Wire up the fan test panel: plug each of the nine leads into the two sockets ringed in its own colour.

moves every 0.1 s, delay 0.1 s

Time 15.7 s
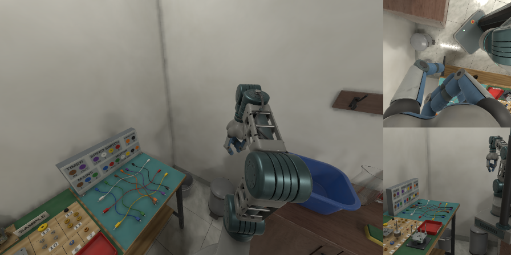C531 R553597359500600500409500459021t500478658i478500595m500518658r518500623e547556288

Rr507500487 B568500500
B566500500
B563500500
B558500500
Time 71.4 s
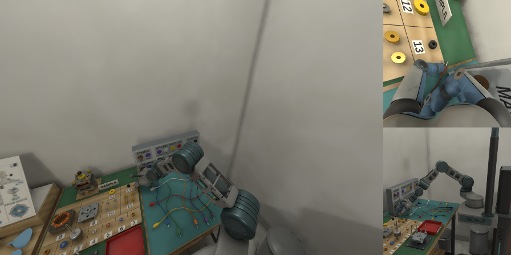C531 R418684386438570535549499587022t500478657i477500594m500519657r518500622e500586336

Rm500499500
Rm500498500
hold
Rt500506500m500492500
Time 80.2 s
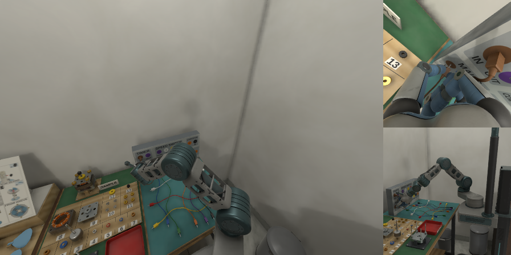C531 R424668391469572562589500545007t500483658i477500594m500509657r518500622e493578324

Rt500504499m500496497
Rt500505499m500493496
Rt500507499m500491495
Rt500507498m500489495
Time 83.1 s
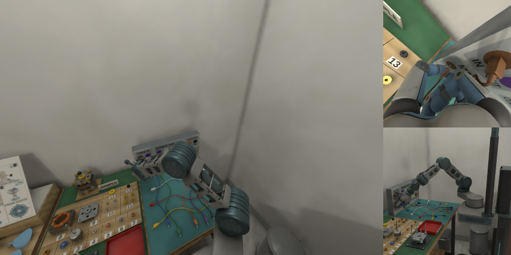C531 R424668391470576558589500546007t500483656i477500594m500509656r518500622e493578325

hold
hold
hold
hold
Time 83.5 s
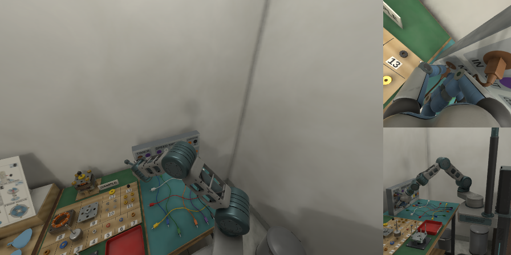C531 R424668391470576558589500546007t500484658i477500594m500510658r518500622e493578325

hold
R501500502
hold
hold
hold
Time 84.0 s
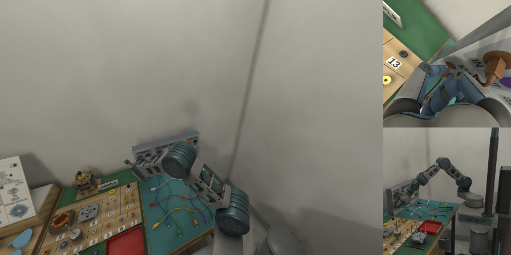C531 R424668391470576558589500546007t500484658i477500594m500510658r518500622e493578325

R498501506
R497502509
R497502509
hold
Rt500500498m500495497
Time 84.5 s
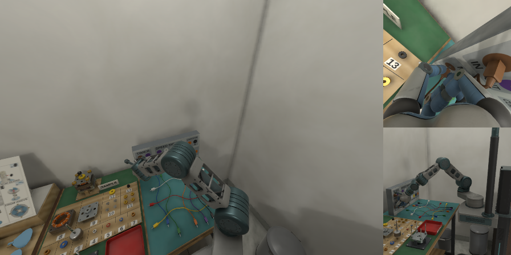C531 R423669393470576558589500546007t500484658i477500594m500510657r518500622e492578326

Ri499500505m500493496
Rt500500497m500490494
Rt500503497i499500507m500489494
Rt500506498m500488494
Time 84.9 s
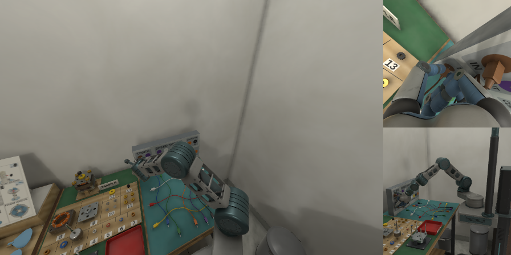C531 R423669393470575559589500546008t500482657i477500594m500509656r517500622e492579326

Rt500509499m500488494
Rt500497500m500508500
Rt500494498m500508500
Rt500492496m500508500
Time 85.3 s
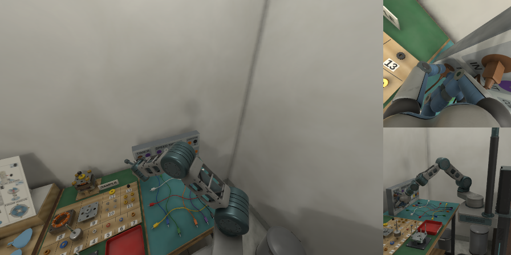C531 R423669393470575559589500546009t500482658i477500594m500509656r517500622e492579326

Rt500496499m500508500
Rt500501501i499500507m500503500
Rt500504502m500500499
Ri499500508m500498500
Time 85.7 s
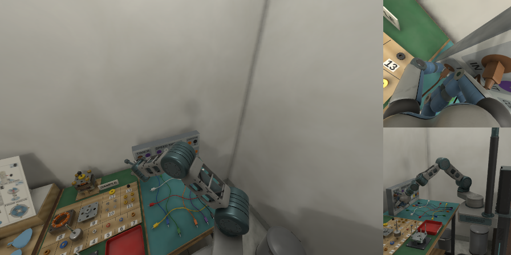C531 R423669393470575559589500546024t500476656i477500594m500518656r517500622e492579326

Ri500500508
hold
Ri500500509
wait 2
R501503501499501499500i501500509
R502504498500501500500
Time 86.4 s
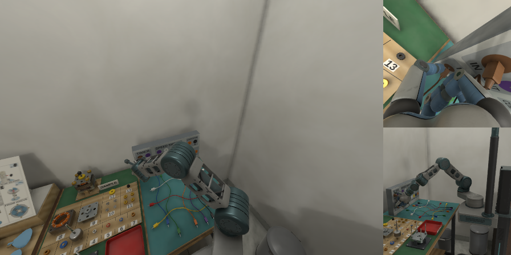C531 R423669393470575559589500546019t500479657i477500594m500516656r517500622e492579326

R503505492501501501500i500500508
R504505488502502501500i499500506m500501501
R503504487503502501500t500499500i499500504
R503503491502501501500e501503492
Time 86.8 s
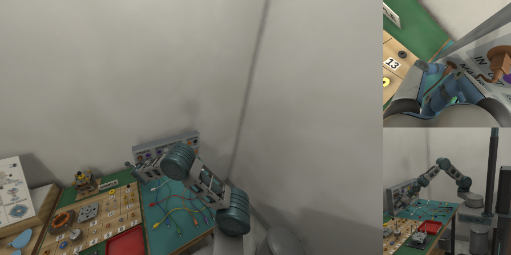C531 R424670390469572562590500544019t500479657i477500594m500517656r517500622e492579323

R502501496t500499501
hold
R499500499500500500500
hold
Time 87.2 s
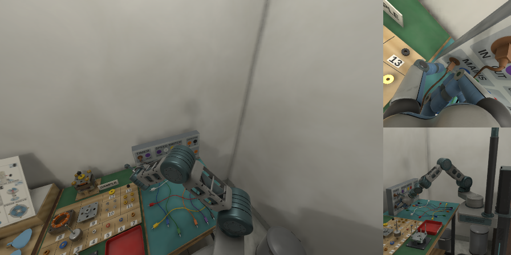C531 R425670388469571564590500543021t500478658i477500594m500518657r517500622e492579321

hold
Rt500514499m500490499
hold
Rm500490498
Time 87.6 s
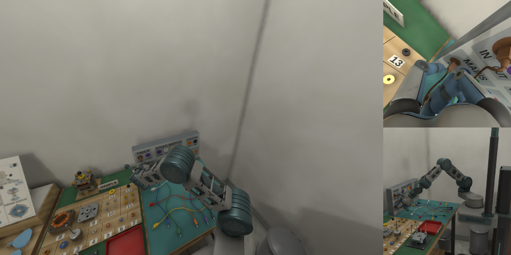C531 R425670388469571564590500543016t500481658i477500594m500516657r517500622e492579321

Rm500494498
Rt500506498m500491496
Rt500508496m500487493
Rt500510495m500484491
Rt500511494m500483490
Rt500513492m500483489
Rt500514491
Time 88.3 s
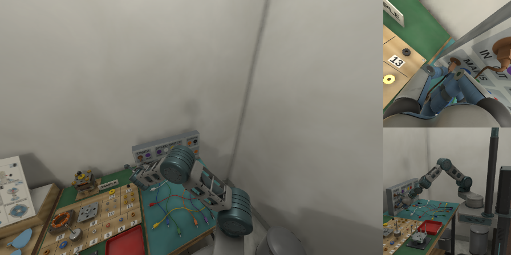C531 R425670388469571564590500543000t500490658i477500594m500510657r517500622e492579321

hold
hold
R499499503
R498498506
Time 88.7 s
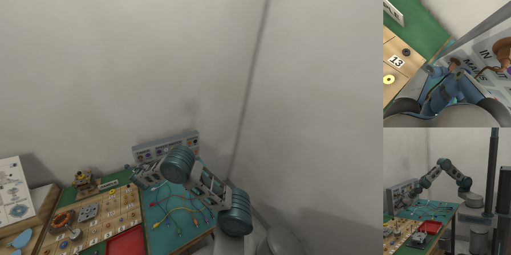C531 R425670388469571564590500543000t500491657i477500594m500510656r517500622e492579321

R496498508
R496498510t500502500m500494498
R496499513t500503499m500491496
R496499515t500505499m500488495
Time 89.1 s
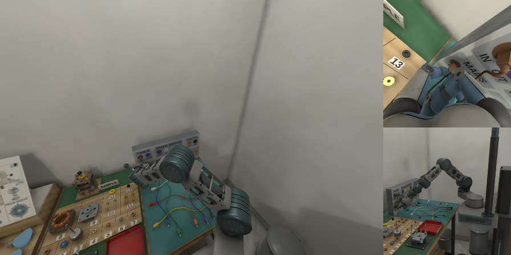C531 R423670389470571563590500544001t500490658i477500594m500510656r517500622e491579323

R495500514t500509497m500487494
R494499516t500511495m500487494
Rt500514493m500486493
hold
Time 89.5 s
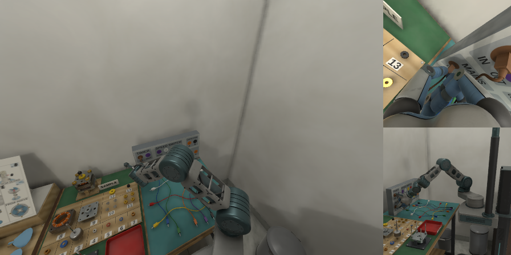C531 R423670391470572562590500544001t500490658i477500594m500509657r517500622e490580324

hold
R495499516
R496499514
hold
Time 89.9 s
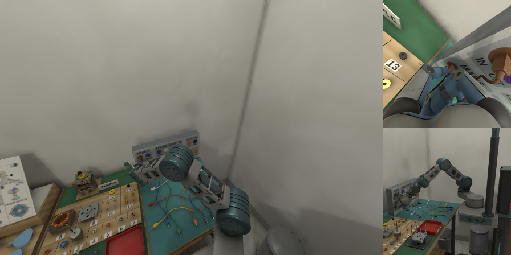C531 R422670391470572563590500544001t500491658i477500594m500511657r517500622e490580324

hold
Rt500489498m500508500
hold
Rt500489498m500508500
Rt500487499m500507500
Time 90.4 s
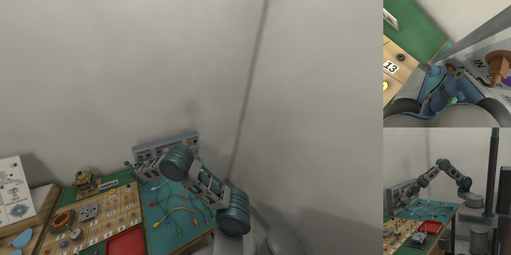C531 R422669393469571564590500543013t500483656i477500594m500515657r517500622e491580325

Rt500494502m500503501
Rt500500502m500500501
Rm500497501
Rm500496501
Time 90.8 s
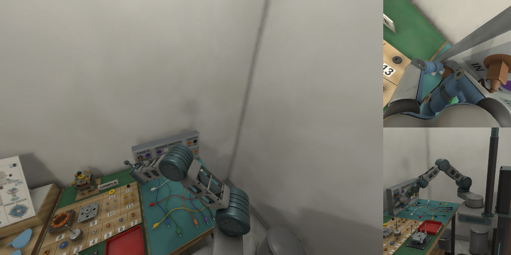C531 R422669394469570564590500543026t500475657i477500594m500519657r517500622e490581325

Rm500498500
hold
Rm500501499
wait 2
R501496500m500501500
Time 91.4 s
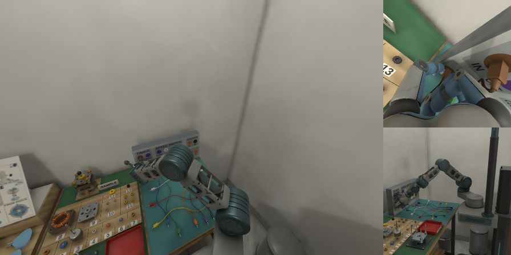C531 R422669394469570564590500543021t500477657i477500594m500517657r517500622e490581325

R502491497
R505483492
R507475487
R511468479
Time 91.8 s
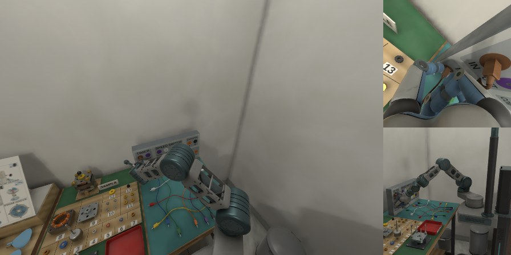C531 R423666392469571564590500543021t500477657i477500594m500518657r517500622e492578323

R513464473r507500486
R516463468
R517466465
R518467465
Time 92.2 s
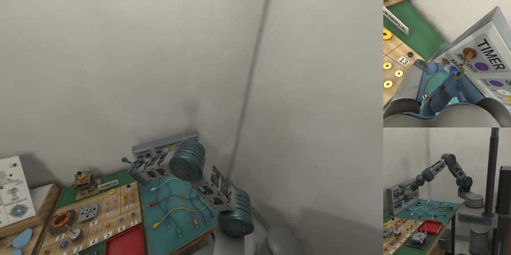C531 R428652382469570564590501543021t500477657i477500594m500518657r517500622e502569316

R519469468498500498500
R521473479494500496500
R522479493488500494500
R523486511482500491500
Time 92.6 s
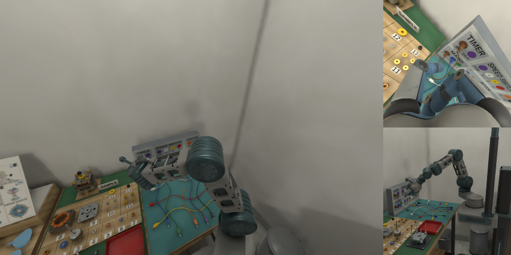C531 R435639370470573561590500544021t500477657i477500594m500518657r517500622e514561310

R525493524477500488500
R525503533475499487500
R524511535475499487500
R521519531478499489500
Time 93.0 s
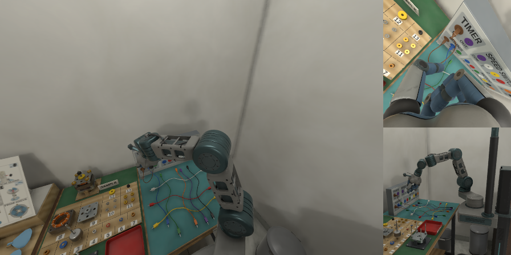C531 R446636377482591537590500544021t500477657i477500594m500518657r517500622e517561317

R517523525482499492500
R512522517488499495500
R508517511493500497500
R503510504497500498500
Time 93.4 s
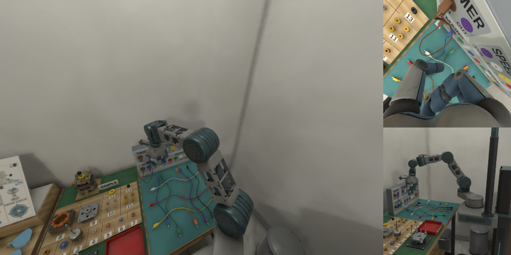C531 R453645386494599512589500545021t500478657i477500594m500518657r517500622e510567331

hold
hold
hold
R499503501503500502500
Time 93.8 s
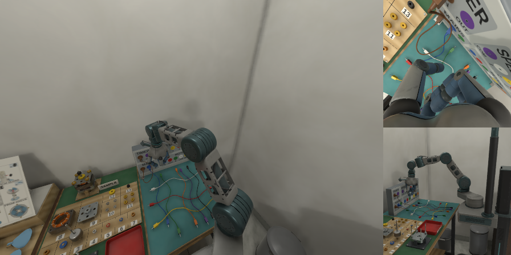C531 R454648387495599509589500545021t500477657i477500594m500518657r517500622e509569333

R499508503507501504500e509500493
R498515505513501507500
R498520507519501509500
R496524508523501511500
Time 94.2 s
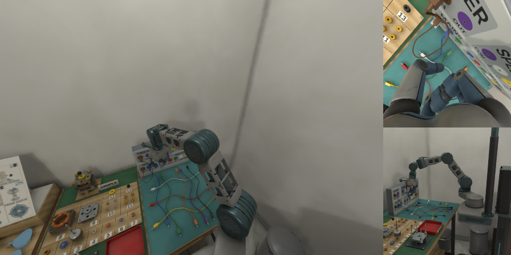C531 R454651389490598519590500544021t500477657i477500594m500518657r517500622e512569331

R496526509524501512500
R497528510524500512500
R497529509523500511500
R497530506518500509500
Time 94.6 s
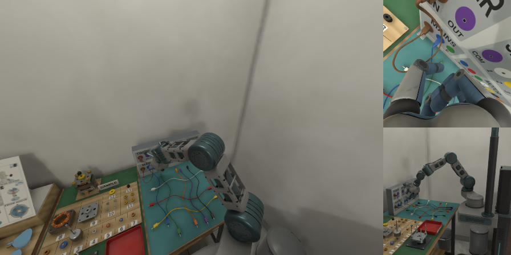C531 R452662394477584549590500543021t500477657i477500594m500518657r517500622e515569325

R498531504512500506500
R499533502506500503500
R500533501
R500530499501500501500e488519505
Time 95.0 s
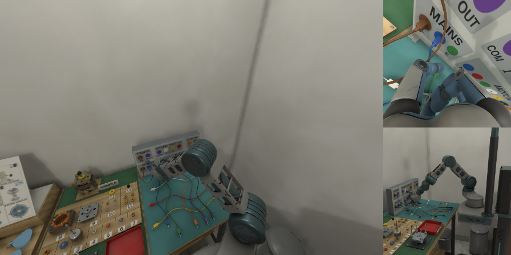C531 R451674396470571563590500543021t500477657i477500594m500518657r517500622e509576325

R500525500e490517505
R500517499e493512503
R500510500
hold
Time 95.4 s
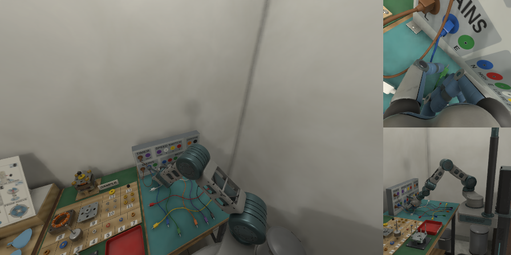C531 R451684396469571564590500543021t500478657i477500594m500518657r517500622e504582327

hold
hold
hold
Rt500507500m500491499
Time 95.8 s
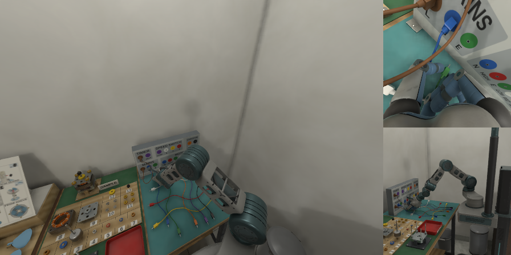C531 R451685396469571564590501543021t500478657i477500594m500518657r517500622e504583327

hold
Rm500491499
hold
Rt500502500m500492498
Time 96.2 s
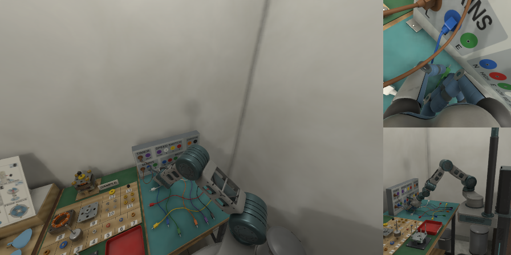C531 R451685396469571564590501543009t500483658i477500594m500511657r517500622e504583327

Rt500504499m500490496
Rt500505499m500487495
Rt500507498m500486493
Rt500508496m500486491
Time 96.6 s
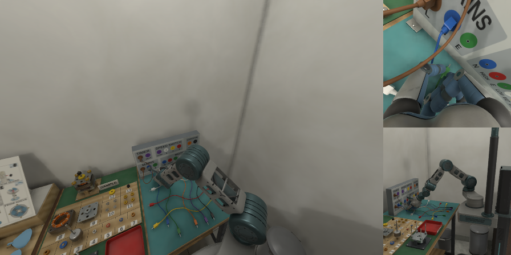C531 R451685396469571564590501543007t500483659i477500594m500509658r517500622e504583327

R499501500t500509495m500489493
hold
hold
hold
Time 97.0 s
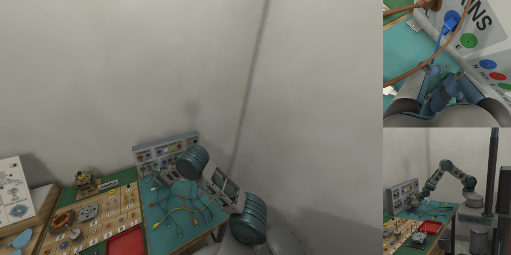C531 R451685396469571564590501543007t500484658i477500594m500509658r517500622e504583327

R500496500
R500491500
R500483500
R499477501
